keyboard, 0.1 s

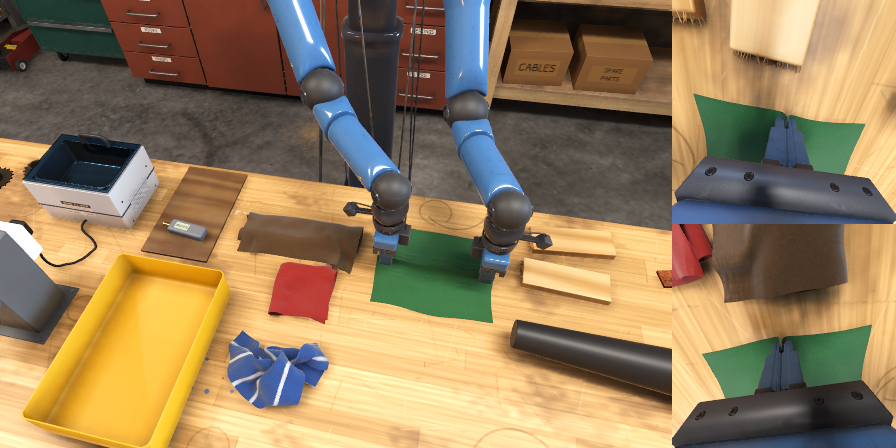R 78 906 622, 0 100 -1, 25 1 97, 4. L 293 906 567, 0 100 0, -25 0 -97, 4. Camera 1799, -3 78 62, 100 4 0

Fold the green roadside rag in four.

R> d1 x4 L> s1 x4
